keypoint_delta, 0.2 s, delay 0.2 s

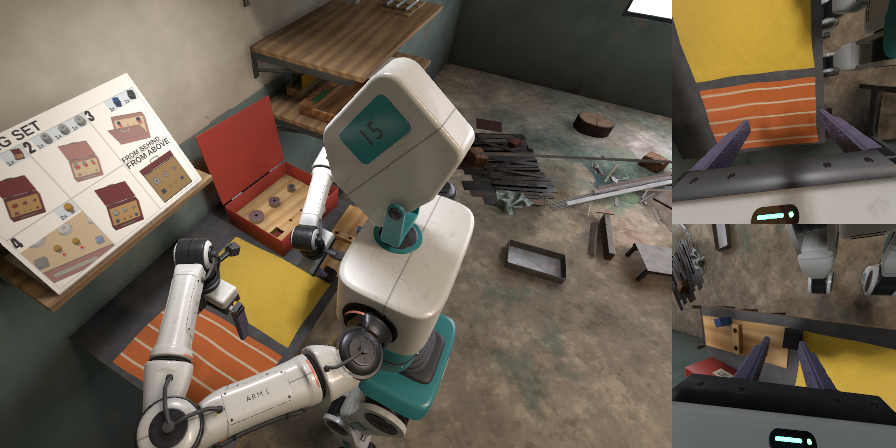R 1 955 699, 23 91 35, -49 42 -76, 53. L -256 828 434, 0 100 0, 88 0 -47, 128. Base. Camera 1039, 2 74 68, 100 -3 0

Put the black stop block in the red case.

R501515496496505495494501494 L500500500 B500500500
